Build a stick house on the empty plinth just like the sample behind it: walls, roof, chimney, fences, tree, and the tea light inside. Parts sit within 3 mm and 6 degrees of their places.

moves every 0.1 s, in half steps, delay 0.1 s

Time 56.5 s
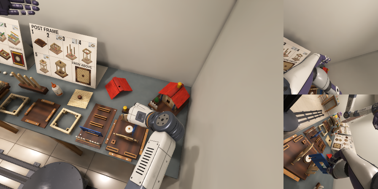C556 R502649317508589546405493530001t515539625i523555625m507555626r490540563l479539557e482606221 L410556368593499465466467412096t515512623i521394624m504394625r487393622l472396602e311619363

R500520500
hold
R500502500
hold
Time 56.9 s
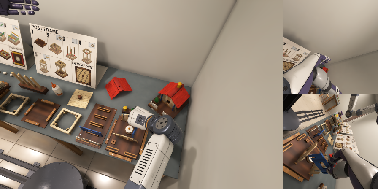C556 R502654317508589545405493530001t515539625i523555625m507555626r490540563l479539557e481608222 L410556368593498465466467412096t515512623i521394624m504394625r487393622l472396602e311619363

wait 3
R500504500499492497500
R499510502501486494500
R499516502
R500518500
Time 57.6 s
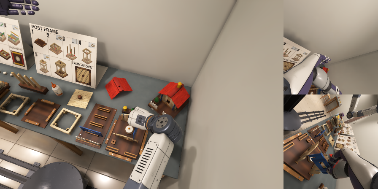C556 R502655317508589546404495526001t515539625i523555625m507555626r490540563l479539557e481608223 L410556368593498465466467412096t515512623i521394624m504394625r487393622l472396602e311619363

R501516498
R498512499
R498508499
hold
